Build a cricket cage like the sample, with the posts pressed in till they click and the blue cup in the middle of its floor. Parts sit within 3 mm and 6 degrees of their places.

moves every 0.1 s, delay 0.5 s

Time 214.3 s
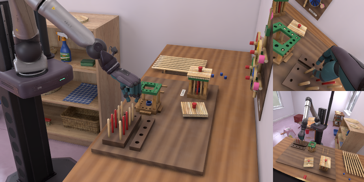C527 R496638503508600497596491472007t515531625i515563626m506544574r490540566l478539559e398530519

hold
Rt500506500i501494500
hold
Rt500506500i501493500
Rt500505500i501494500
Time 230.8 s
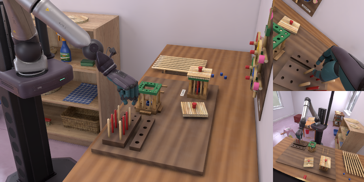C527 R494636496508600497594491466007t516531625i516562625m506544574r490540566l479539560e394532515

R499515500
hold
R498506501
hold
hold
hold
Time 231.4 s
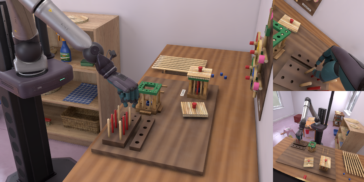C527 R494640495508600497594491466007t516531625i516562625m506544574r490540566l479539560e397532516

R499499500t499506500i500496501
hold
Rt499506500i500494500
Rt500506499i501492499
Rt500506499i501493499
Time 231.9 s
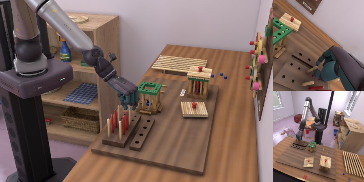C527 R494642495508600497594491466007t516531625i516562625m506544574r490540566l479539560e401531519

Rt501505498i501495498m500500499r500500499
Rt501508497i501492497m500500497r500500497l500500498
hold
R499498501t501509497i501492497m500500497r500500497l501500497
R499487500m500500497r500500497
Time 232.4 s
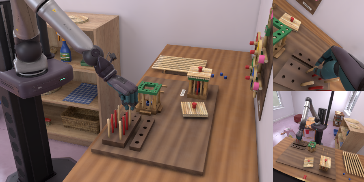C527 R494642495508600497594491466000t514537625i516557626m506544574r490540566l479539560e401531519

R499472501t501508498m500500497r500500497l501500497
R500454503500499500500
R502441507500498500500m500500497r500500497l500500498
R507435516500497500500e464501492
R513436526500496500500e477499500
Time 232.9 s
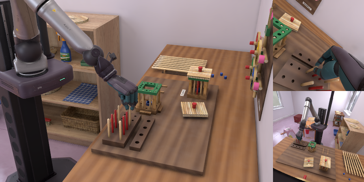C527 R494641495508600497594491466000t515538624i516556626m506544571r490540563l479539557e401531519

R519445539500496500500m500500498r500501499l500501499
R525456549501496500500
R529470558501496500500
R532482562500496500500i501492498r500501499l500501499
R533491564500496500500e535496516
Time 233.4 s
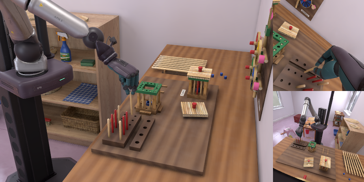C527 R495623498508600497594491467000t514538625i516556625m506544567r490540559l479539554e387532514

R534496565500496500500
R534499565500496500500
R532502562500496500500
R526506552
R519510539500498499500
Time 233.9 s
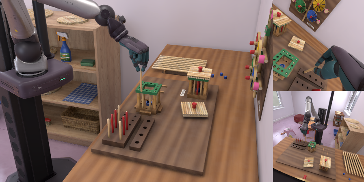C527 R505610517508600497596491472000t514538625i516556626m506544565r490541558l478541552e390529519

R511509523e519505503
hold
R501502504
hold
hold
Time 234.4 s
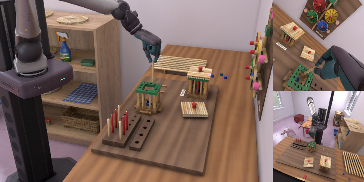C527 R518610540508600498597492477000t514538625i516556626m506544565r490541558l478541552e405529524

hold
hold
hold
hold
R498499499t502509497r499501500
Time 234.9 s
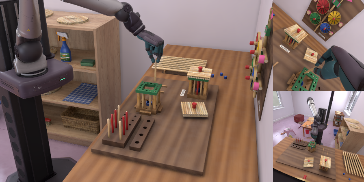C527 R521612544509600498597491477000t514538625i516556626m506544565r490541558l478541552e409530525

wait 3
R497503500
R497506500500500499500
R497509500
R497508500
hold
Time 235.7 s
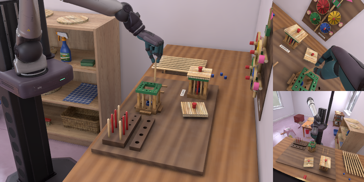C527 R520612544509600498597491478000t515538624i516556626m506544565r490542558l478541552e409530525

R498503499
hold
hold
hold
hold
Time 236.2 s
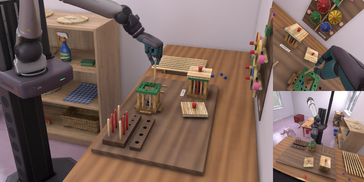C527 R520615544509600498597490478000t515538624i516556626m506544565r490542558l478541552e409530526

R499511500
R500525500
R500543500
R499554500e527511502
R498552500e526512501
R498543501
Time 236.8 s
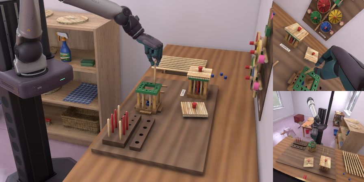C527 R520616544509600498597490478000t515538624i516556626m506544565r490542558l478541552e410530526

R498527501
Rt502506498i501494498
R498505500t500502499i500498499
Rt500499500i500501500
Rt500497500i500503500
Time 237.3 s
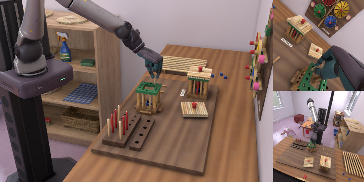C527 R520630544509600498597490478000t515538624i516556626m506544565r490542558l478541552e417533526

Rt500495500i499505500
Rt500492500i499506499m500499503r500498503l500499503
Rt501492501i500503500m500498504r501497504
Rt501492501i500501500m500500507r500499506
R498499500t501492501l500500502
